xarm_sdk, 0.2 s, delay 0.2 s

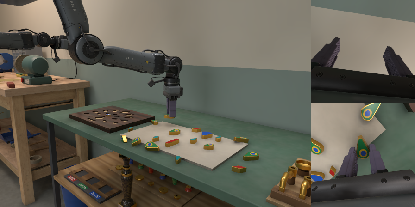R 481 -356 60, 0 -1 -100, 58 82 0, 28. L 414 245 340, 98 -3 -17, 4 100 4, 94. Base. Camera -305 -985 323, 72 66 -21, 68 -74 1
right.set_servo_cartesian([481.4, -355.8, 60.4, -179.8, 0.2, 144.6])
right.set_gripper_position(256)
left.set_servo_cartesian([413.8, 245.5, 339.5, 166.5, 79.8, 164.6])
left.set_gripper_position(850)
base.move(0.0, 0.0, 0.0)

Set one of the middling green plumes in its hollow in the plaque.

right.set_servo_cartesian([445.2, -269.1, 67.0, -179.9, -0.1, 137.7])
right.set_gripper_position(0)
left.set_servo_cartesian([413.5, 245.9, 339.5, 166.3, 79.8, 164.4])
base.move(0.1, 0.0, 0.0)
